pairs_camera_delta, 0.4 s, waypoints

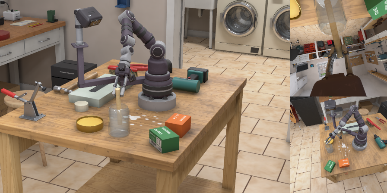R -99 -17 1803, -15 84 -52, 98 7 -17, 16. Camera 1629, 1 -94 -35

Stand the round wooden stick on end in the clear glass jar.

position x=+1 y=+27 z=+14 rotation rx=+0.3 ry=-0.1 rz=+0.4 grip=+26
